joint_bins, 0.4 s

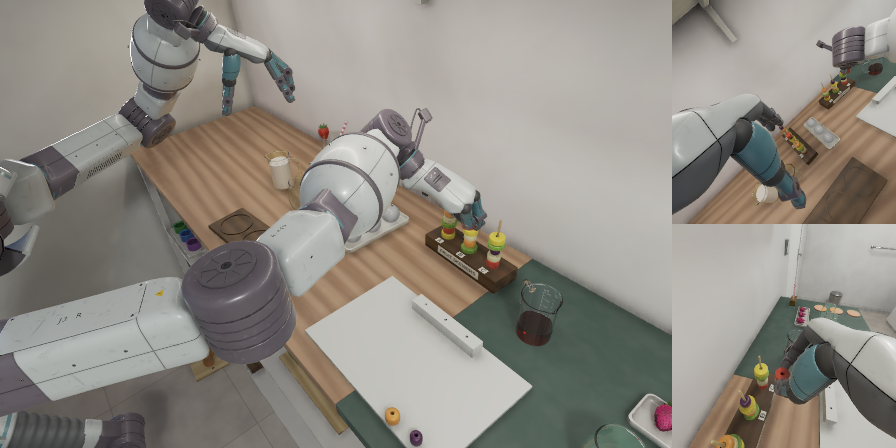R joints 127 14 -94 62 -129 92 -48, 1021 -69 183, 44 11 -89, 25 -97 0, 9, tips 22 38 153, 23 78 155, 9 56 78. L joints 113 50 -38 112 68 -112 45, 689 274 398, 0 0 -100, -100 0 0, 119, tips 21 14 152, 30 -130 154, 6 -130 154. Torso joints 367. Base. Camera 584 -700 756, 19 78 -60, 94 -32 -11

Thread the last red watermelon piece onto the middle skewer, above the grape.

130 106 129 92 130 121 115 0 128 128 128 128 128 128 128 128 128 128 128 128 128 128 128 128 255 128 128 128 128 128 128 128 128 128 128 128 128 128
